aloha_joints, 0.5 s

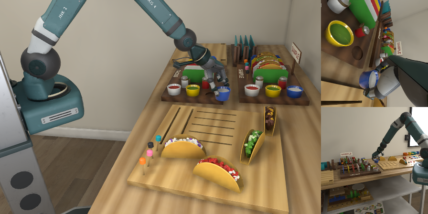R joints 24 32 108 -2 -47, 604 -253 78, 4 -50 -87, 98 21 -7, 33, tips 15 14 124, 15 80 125, 7 45 63. Torso joints 618. Base. Camera -62 -893 495, 47 75 -46, 83 -55 -6
[0.412, 0.551, 1.889, -0.041, -0.814, 0.35, 0.015, 0.014, 0.124, 0.015, 0.080, 0.125, 0.007, 0.045, 0.063, 0.618, 0.000, 0.000, 0.000]

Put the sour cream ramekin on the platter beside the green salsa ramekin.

[0.267, 0.566, 1.900, -0.064, -0.802, 0.18, 0.015, 0.025, 0.123, 0.016, 0.069, 0.124, 0.007, 0.045, 0.063, 0.618, 0.000, 0.000, 0.000]
